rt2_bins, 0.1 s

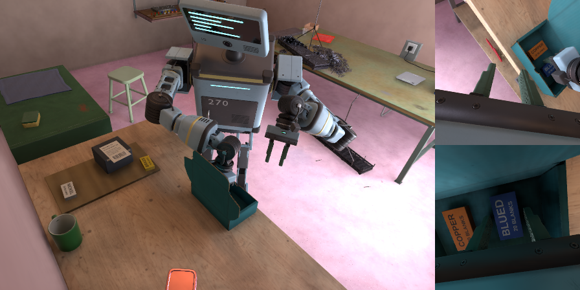R 552 -10 922, 18 -18 -97, -69 -73 1, 54. L 493 195 1067, 56 -16 -82, -6 -99 15, 40. Base. Camera 1307 43 1772, -77 -5 -63, -11 99 5

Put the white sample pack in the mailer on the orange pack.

0 128 128 134 128 128 128 130 128 128 128 128 128 128 162 128 128 128
